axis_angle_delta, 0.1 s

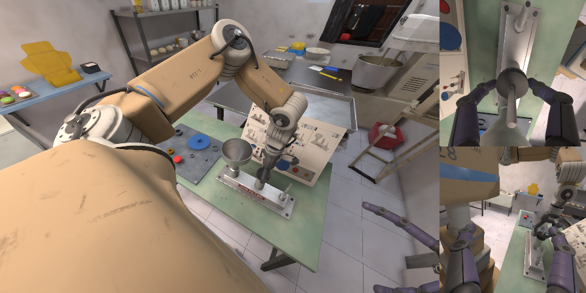R 348 -72 1096, -50 85 -14, 84 52 17, 126, tips 0 -74 146, 0 74 147. L 404 223 928, 0 1 -100, -85 -53 0, 50, tips 0 33 146, 0 -34 146. Base. Head 54 47. Camera 66 64 1439, 41 55 -73, 80 -59 0

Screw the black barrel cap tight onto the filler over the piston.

right position: 0.0 0.0 0.0
left position: 0.1 -0.1 -0.3; rotation: 0.00 0.01 1.00 7.0; gripper: 5.7; thumb: 0.0 0.5 0.0; index: 0.0 -0.4 0.0
